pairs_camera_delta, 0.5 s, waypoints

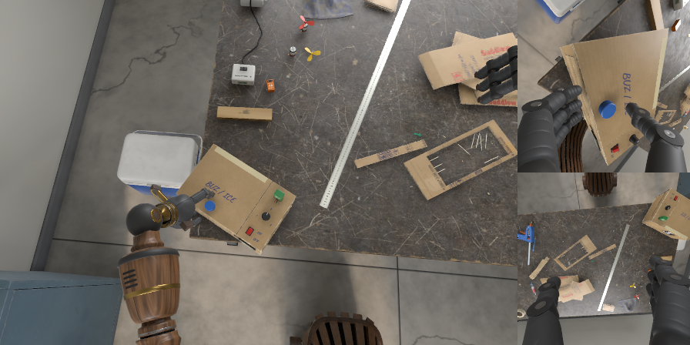R 433 -134 526, 0 30 95, -100 -8 2, 126, tips 0 -75 145, 23 74 147, 0 74 147, -23 74 147. L -165 92 953, 37 -6 93, 65 -69 -31, 66, tips 0 43 145, 23 -40 147, 0 -40 147, -23 -40 147. Camera 1117, 0 -30 -95

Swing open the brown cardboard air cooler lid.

R: position x=+0 y=+1 z=-1 | L: position x=+4 y=-7 z=-1 rotation rx=+0.6 ry=+0.3 rz=-0.2 grip=-1 thumb thumb_x=+0 thumb_y=+0 thumb_z=+0
